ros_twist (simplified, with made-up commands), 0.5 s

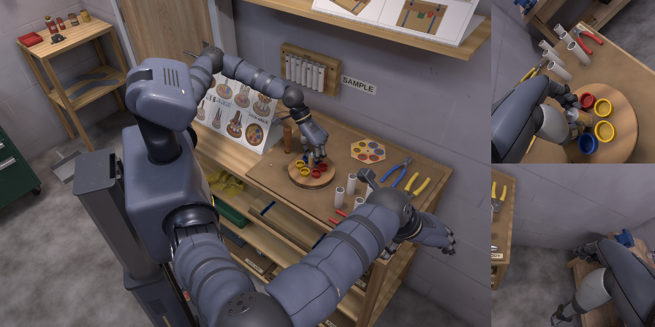R 504 -328 306, 0 0 -100, 100 0 0, 96, tips 15 -12 123, 21 106 124, 4 106 125, -13 107 122, -28 104 102. L 509 199 93, 0 1 -100, -45 89 1, 18, tips 16 -29 124, 24 -62 125, 6 -62 125, -10 -42 56, -22 -42 51. Base. Camera 113 -656 1004, 13 70 -70, 96 -27 -9

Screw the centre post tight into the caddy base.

right_twist: {linear: {x: 0.000, y: 0.000, z: 0.000}, angular: {x: 0.00, y: 0.00, z: 0.00}}
right_gripper: {position: 0.096}
right_thumb: {thumb_x: 0.000, thumb_y: 0.000, thumb_z: 0.000}
right_index: {index_x: 0.000, index_y: 0.000, index_z: 0.000}
right_middle: {middle_x: 0.000, middle_y: 0.000, middle_z: 0.000}
right_ring: {ring_x: 0.000, ring_y: 0.000, ring_z: 0.000}
right_little: {little_x: 0.000, little_y: 0.000, little_z: 0.000}
left_twist: {linear: {x: 0.000, y: 0.001, z: 0.001}, angular: {x: 0.00, y: 0.00, z: -1.24}}
left_gripper: {position: 0.003}
left_thumb: {thumb_x: 0.001, thumb_y: 0.020, thumb_z: 0.006}
left_index: {index_x: 0.002, index_y: -0.007, index_z: 0.002}
left_middle: {middle_x: 0.001, middle_y: -0.007, middle_z: 0.002}
left_ring: {ring_x: 0.000, ring_y: 0.000, ring_z: 0.000}
left_little: {little_x: 0.000, little_y: 0.000, little_z: 0.000}
cmd_vel: {linear: {x: 0.000, y: 0.000}, angular: {z: 0.000}}
